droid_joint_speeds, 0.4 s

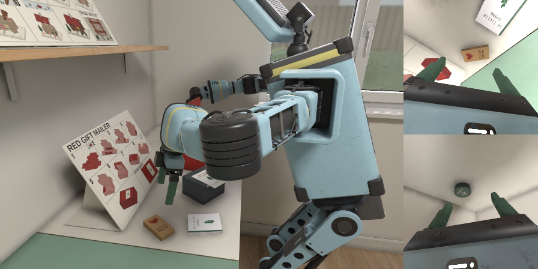R joints 100 37 -91 62 62 -58 52, 710 -357 83, 48 -15 -87, 29 96 -1, 90. L joints 107 80 -98 130 -110 83 -85, 385 388 123, 15 15 -98, -67 74 1, 110. Torso joints 449. Base. Camera 30 958 535, 37 -87 -34, -92 -39 2

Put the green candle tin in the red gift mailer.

[0.00, 0.00, 0.00, 0.00, 0.00, 0.00, 0.00, 0.18, 0.00, 0.00, 0.00, 0.00, 0.00, 0.00, 0.00, 0.00, 0.000, 0.013, -0.036, 0.159]
